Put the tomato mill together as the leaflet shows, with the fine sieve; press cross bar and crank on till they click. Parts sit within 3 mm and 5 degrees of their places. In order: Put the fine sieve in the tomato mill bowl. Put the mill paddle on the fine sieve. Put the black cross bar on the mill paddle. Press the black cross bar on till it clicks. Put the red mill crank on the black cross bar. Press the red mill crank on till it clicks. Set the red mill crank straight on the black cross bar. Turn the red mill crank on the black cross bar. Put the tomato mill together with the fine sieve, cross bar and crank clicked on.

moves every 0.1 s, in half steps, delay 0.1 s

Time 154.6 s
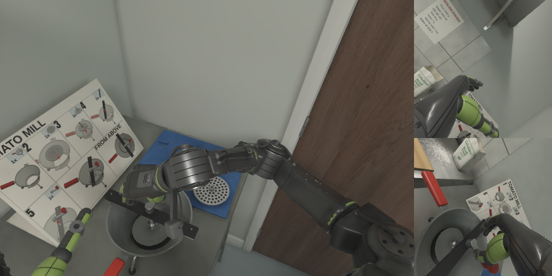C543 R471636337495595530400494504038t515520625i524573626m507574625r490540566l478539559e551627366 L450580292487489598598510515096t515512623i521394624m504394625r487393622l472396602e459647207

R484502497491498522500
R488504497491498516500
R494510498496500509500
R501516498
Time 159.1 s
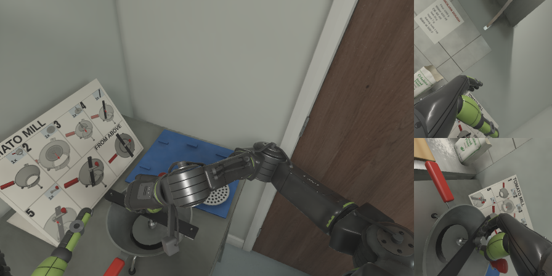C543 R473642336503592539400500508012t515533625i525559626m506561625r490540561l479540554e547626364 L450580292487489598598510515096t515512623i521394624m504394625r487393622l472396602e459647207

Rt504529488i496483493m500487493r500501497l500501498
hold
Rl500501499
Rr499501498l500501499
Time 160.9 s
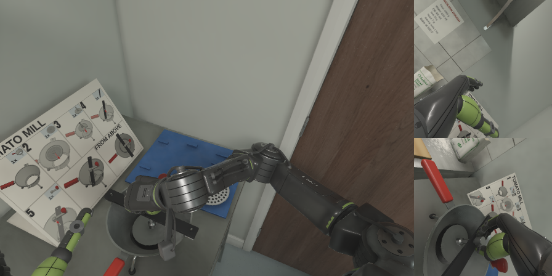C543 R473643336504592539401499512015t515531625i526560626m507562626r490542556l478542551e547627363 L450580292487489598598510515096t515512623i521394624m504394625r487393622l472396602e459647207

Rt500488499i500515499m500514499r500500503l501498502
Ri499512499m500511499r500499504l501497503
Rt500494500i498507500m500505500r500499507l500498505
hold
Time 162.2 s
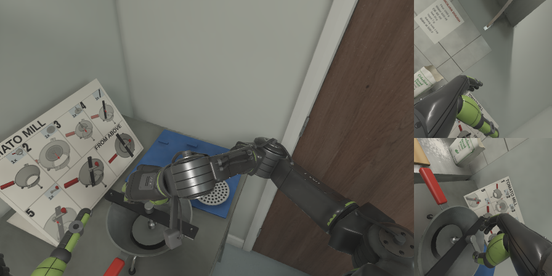C543 R477630337500593538400497507058t515511624i524584626m507584625r490540566l479539559e550620366 L450580292487489598598510514096t515512623i521394624m504394625r487393622l472396602e459647207

R563436527493480510500e575472538
R553452523494484508500
R537468516498488506500
R517482505
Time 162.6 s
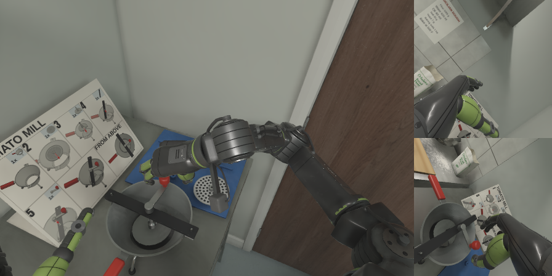C543 R488620342489593534401490495062t515508624i524585626m507586625r490540566l479539559e563616373 L451580292487489598598510514096t515512623i521394624m504394625r487393622l472396602e459647207

hold
hold
hold
R493512506
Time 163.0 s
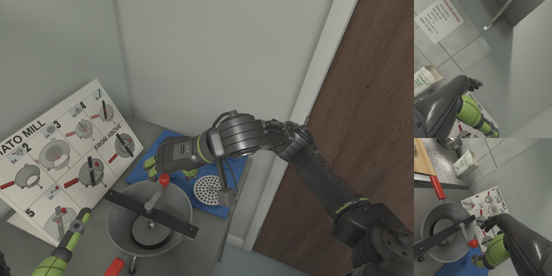C543 R488619342489593534401490494062t515508624i524585626m507586625r490540566l479539559e564616373 L450580292487489598598510515096t515512623i521394624m504394625r487393622l472396602e459647207

R481526514
R472536519
R472538521
R472538519
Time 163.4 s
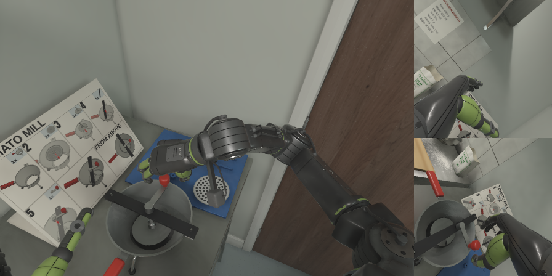C543 R483627346489594534401490494062t515508624i524585626m507586625r490540566l479539560e564620373 L450580292487489598598510515096t515512623i521394624m504394625r487393622l472396602e459647207

R476534516
R483526508
R491518505
R493508501
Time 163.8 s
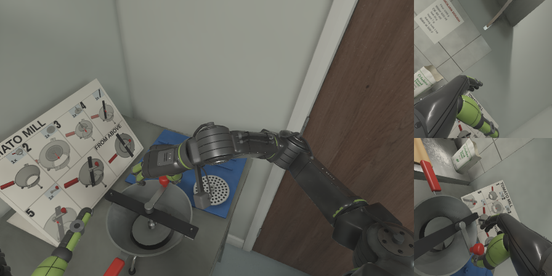C543 R478633349489594534401490494062t515508624i524585626m507586625r490540566l479539560e564623372 L450580292487489598598510515096t515512623i521394624m504394625r487393622l472396602e459647207

R495502502
R495500502
R495500502
R496498500
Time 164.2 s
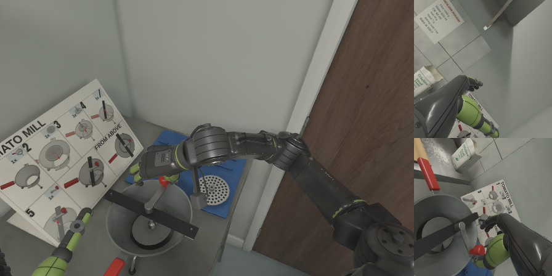C543 R477634350489593534401490494062t515508624i524585626m507586625r490540566l479539560e563624372 L450580292487489598598510515096t515512623i521394624m504394625r487393622l472396602e459647207

R496498498
R498498499
hold
hold
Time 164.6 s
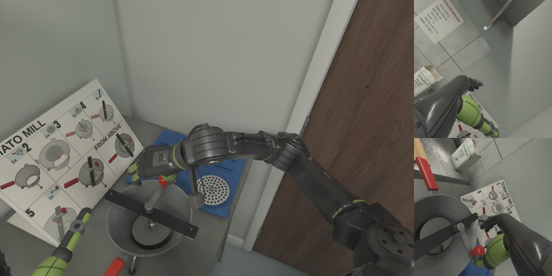C543 R476634350489593534401490494062t515508624i524585626m507586625r490540566l479539560e563624372 L450580292487489598598510515096t515512623i521394624m504394625r487393622l472396602e459647207

hold
hold
R500498500
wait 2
R503496497
R509492495
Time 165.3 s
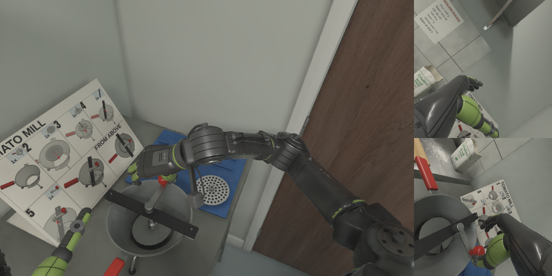C543 R476634350489593534401490494062t515508624i524585626m507586625r490540566l479539560e563624372 L450580292487489598598510515096t515512623i521394624m504394625r487393622l472396602e459647207

R516488494
R519476491
R519462486
R520448483
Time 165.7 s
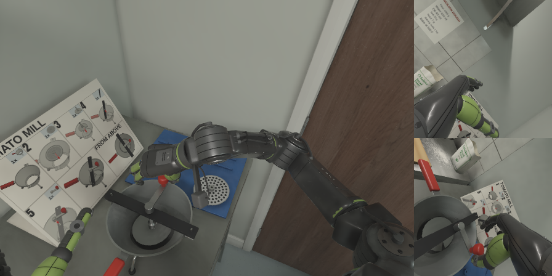C543 R479630349489593534401490494062t515508624i524585626m507586625r490540566l479539560e563622372 L451580292487489598598510515096t515512623i521394624m504394625r487393622l472396602e459647207

R524442480
R533442479
R538446477
R535456480498500499500
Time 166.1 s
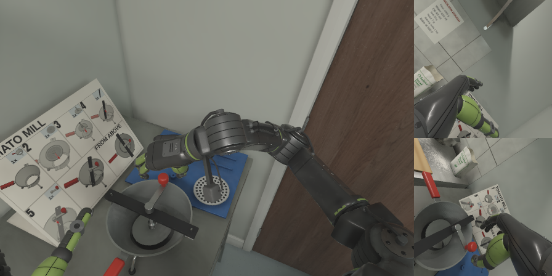C543 R484619345488593534401490494062t515508624i524585626m507586625r490540566l479539560e562616372 L450580292487489598598510515096t515512623i521394624m504394625r487393622l472396602e459647207

R527470483
R515484491
R506494496
hold
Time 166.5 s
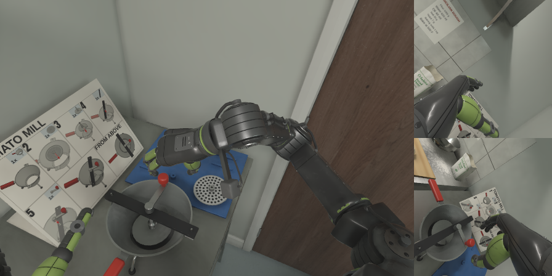C543 R489614342489594533401490494062t515508624i524585626m507586625r490540566l479539560e562613372 L451580292487489598598510515096t515512623i521394624m504394625r487393622l472396602e459647207

hold
hold
hold
hold
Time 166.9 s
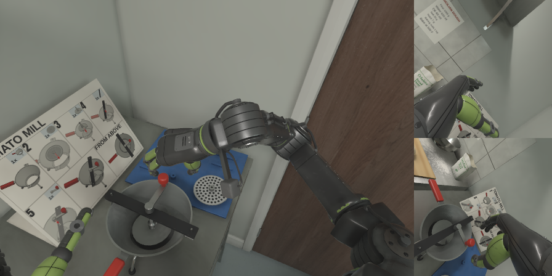C543 R489614342489594533401490494062t515508624i524585626m507586625r490540566l479539560e562613372 L450580292487489598598510515096t515512623i521394624m504394625r487393622l472396602e459647207

hold
hold
hold
hold
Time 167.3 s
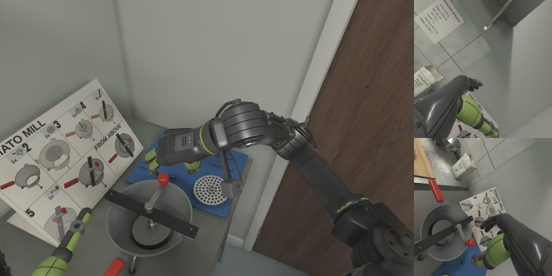C543 R489614342489594533401490494062t515508624i524585626m507586625r490540566l479539560e562613372 L450580292487489598598510515096t515512623i521394624m504394625r487393622l472396602e459647207

done
